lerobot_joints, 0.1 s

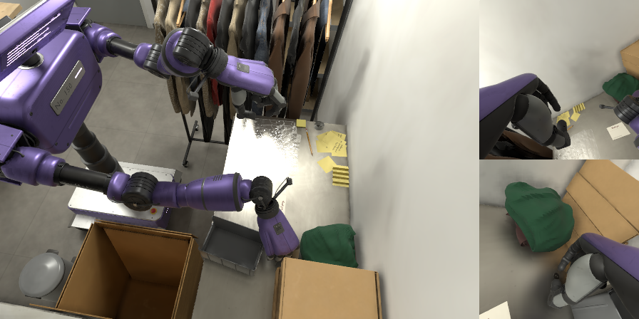R joints 74 1 -16 32 -16 -82 59, 1103 -410 2, 0 0 -100, 61 -79 0, 15, tips 29 53 195, 30 111 197, 11 76 130, -17 70 116, -38 68 104. L joints 97 -22 -28 48 1 -100 40, 956 -105 476, 20 3 -98, -97 -14 -21, 15, tips 29 -53 196, 30 -111 198, 11 -76 130, -17 -70 116, -37 -68 104. Torso joints 446. Camera 996 -789 1287, -9 52 -85, 99 16 -1
{"right_j1.pos": 74.1, "right_j2.pos": 1.2, "right_j3.pos": -15.6, "right_j4.pos": 31.7, "right_j5.pos": -16.5, "right_j6.pos": -81.5, "right_j7.pos": 58.7, "right_grip.pos": 9, "right_thumb_x.pos": 28.9, "right_thumb_y.pos": 52.5, "right_thumb_z.pos": 195.5, "right_index_x.pos": 30.1, "right_index_y.pos": 110.9, "right_index_z.pos": 196.7, "right_middle_x.pos": 11.3, "right_middle_y.pos": 75.8, "right_middle_z.pos": 129.8, "right_ring_x.pos": -17.0, "right_ring_y.pos": 70.1, "right_ring_z.pos": 116.1, "right_little_x.pos": -37.6, "right_little_y.pos": 68.3, "right_little_z.pos": 104.4, "left_j1.pos": 97.1, "left_j2.pos": -21.6, "left_j3.pos": -28.0, "left_j4.pos": 48.2, "left_j5.pos": 0.9, "left_j6.pos": -100.0, "left_j7.pos": 39.8, "left_grip.pos": 9, "left_thumb_x.pos": 28.8, "left_thumb_y.pos": -52.7, "left_thumb_z.pos": 195.8, "left_index_x.pos": 30.0, "left_index_y.pos": -111.4, "left_index_z.pos": 198.2, "left_middle_x.pos": 10.8, "left_middle_y.pos": -75.9, "left_middle_z.pos": 129.8, "left_ring_x.pos": -17.3, "left_ring_y.pos": -70.2, "left_ring_z.pos": 115.8, "left_little_x.pos": -37.2, "left_little_y.pos": -68.4, "left_little_z.pos": 104.4, "t1.pos": 446.0}

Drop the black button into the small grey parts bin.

{"right_j1.pos": 74.2, "right_j2.pos": 1.2, "right_j3.pos": -15.5, "right_j4.pos": 31.7, "right_j5.pos": -16.3, "right_j6.pos": -81.5, "right_j7.pos": 58.6, "right_grip.pos": 9, "right_thumb_x.pos": 29.0, "right_thumb_y.pos": 54.6, "right_thumb_z.pos": 195.4, "right_index_x.pos": 29.0, "right_index_y.pos": 110.3, "right_index_z.pos": 198.7, "right_middle_x.pos": 11.3, "right_middle_y.pos": 76.0, "right_middle_z.pos": 130.1, "right_ring_x.pos": -17.0, "right_ring_y.pos": 70.1, "right_ring_z.pos": 116.1, "right_little_x.pos": -37.3, "right_little_y.pos": 68.3, "right_little_z.pos": 104.5, "left_j1.pos": 97.2, "left_j2.pos": -21.6, "left_j3.pos": -28.0, "left_j4.pos": 47.9, "left_j5.pos": 0.9, "left_j6.pos": -99.8, "left_j7.pos": 39.8, "left_grip.pos": 9, "left_thumb_x.pos": 29.1, "left_thumb_y.pos": -52.6, "left_thumb_z.pos": 196.1, "left_index_x.pos": 29.8, "left_index_y.pos": -111.3, "left_index_z.pos": 198.2, "left_middle_x.pos": 10.7, "left_middle_y.pos": -76.1, "left_middle_z.pos": 130.1, "left_ring_x.pos": -17.4, "left_ring_y.pos": -70.1, "left_ring_z.pos": 115.2, "left_little_x.pos": -36.7, "left_little_y.pos": -68.4, "left_little_z.pos": 104.4, "t1.pos": 445.6}
